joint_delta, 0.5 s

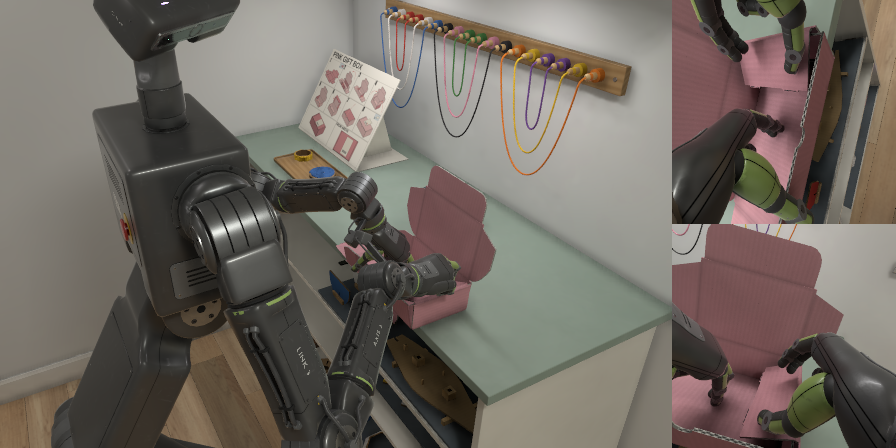R joints 5 29 -32 123 -1 -52 60, 461 -94 899, 37 41 -83, 93 -11 36, 58, tips 20 9 124, 23 81 125, 6 81 125, -10 40 66, -21 39 60. L joints 39 16 -58 104 25 -93 17, 427 32 852, -7 32 -94, -75 60 26, 96, tips 15 13 123, 21 -104 125, 6 -105 126, -10 -40 66, -22 -39 60. Torso joints 460. Base. Camera -152 -862 1614, 40 76 -51, 88 -48 -2

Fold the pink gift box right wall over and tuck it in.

R663501443454687284403476t495512499i500495500m500495499r500500497l500500499 L501493491472508485493492t500500500i505512503m501499500r500500499l500500500 B500500500
